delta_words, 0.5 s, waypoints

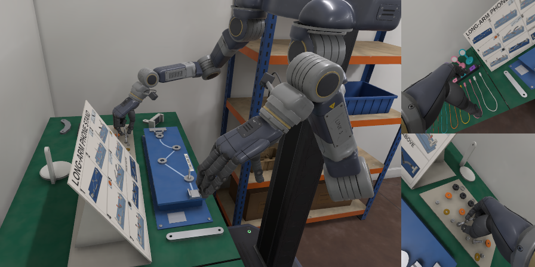R -269 556 1029, 0 100 0, -83 0 -56, 6, tips 15 32 125, 16 62 125, 6 44 75, -10 40 66, -21 39 59. L 81 334 446, 0 100 0, 97 0 26, 96, tips 15 12 123, 21 -106 124, 4 -106 125, -13 -107 122, -28 -104 102. Base. Camera 613, 3 47 88, 100 -6 0

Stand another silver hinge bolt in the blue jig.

R down 9 tipaway 0 close 1t500503500i500499500m500500500r500500500l500500501 L right 0 B500500500
